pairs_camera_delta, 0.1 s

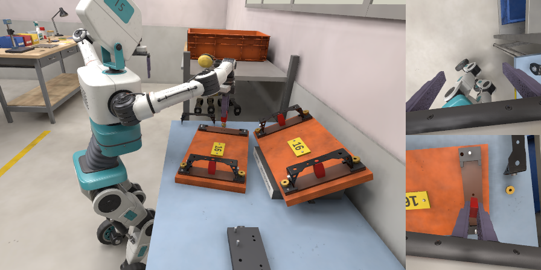R 115 -112 1302, -4 88 47, 40 -42 82, 15. L -388 -352 1442, -4 88 47, 100 2 5, 128. Base. Camera 1497, 4 -88 -47

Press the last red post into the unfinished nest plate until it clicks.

R: position x=+0 y=+4 z=+2 rotation rx=+0.4 ry=-8.4 rz=-4.5 grip=-15 | L: position x=+0 y=+0 z=+0
